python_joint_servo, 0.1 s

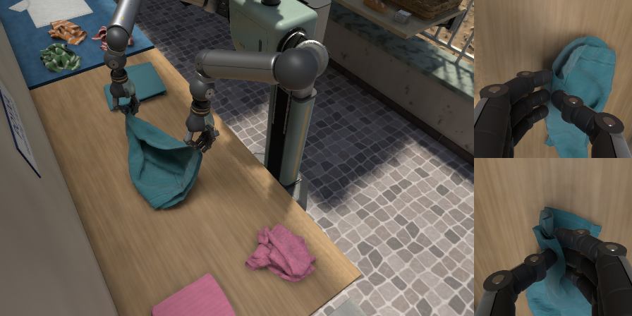R joints 114 29 -124 91 -65 16 -29, 603 -198 994, 8 0 -100, -100 1 -8, 1, tips 0 -4 141, 23 12 147, 0 14 146, -23 11 147. L joints 127 37 -120 124 -67 10 -7, 483 176 1049, 18 0 -98, 98 -1 18, 0, tips 0 7 143, 23 -11 147, 0 -11 146, -23 -11 147. Torso joints 759. Base. Camera 794 883 1898, -35 -53 -77, -83 56 -1
right.servo_j([1.994, 0.503, -2.159, 1.592, -1.143, 0.287, -0.499])
right.gripper.move(0.001)
right.move_thumb(0.000, -0.004, 0.141)
right.move_index(0.023, 0.012, 0.147)
right.move_middle(0.000, 0.014, 0.146)
right.move_ring(-0.023, 0.011, 0.147)
left.servo_j([2.222, 0.649, -2.102, 2.169, -1.177, 0.175, -0.124])
left.gripper.move(0.000)
left.move_thumb(0.000, 0.007, 0.143)
left.move_index(0.023, -0.011, 0.147)
left.move_middle(0.000, -0.011, 0.146)
left.move_ring(-0.023, -0.011, 0.147)
torso.move(0.759)
base.move(0.000, 0.000, 0.000)

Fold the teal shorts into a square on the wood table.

right.servo_j([1.984, 0.498, -2.162, 1.575, -1.138, 0.286, -0.508])
right.gripper.move(0.000)
right.move_thumb(0.000, 0.004, 0.137)
right.move_index(0.023, 0.011, 0.147)
right.move_middle(0.000, -0.003, 0.138)
left.servo_j([2.197, 0.645, -2.109, 2.154, -1.168, 0.166, -0.136])
left.move_thumb(0.000, -0.003, 0.138)
left.move_middle(0.000, 0.004, 0.139)
left.move_ring(-0.023, -0.012, 0.147)
